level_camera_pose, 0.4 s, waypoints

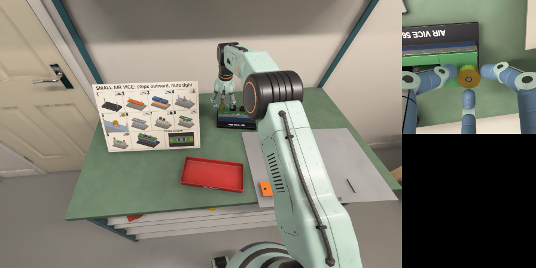R 103 590 643, 1 100 -1, -79 1 62, 34, tips 0 -25 146, 22 13 146, -22 12 146. Base. Head -5 52. Camera 700, 0 79 62, 100 0 0
R526648411501600499421501562034t500500500i500500500m500500500 B500500500 E500500

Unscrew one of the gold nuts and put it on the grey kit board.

R526648411500600499505501600033t500501500m501500500 B500500499
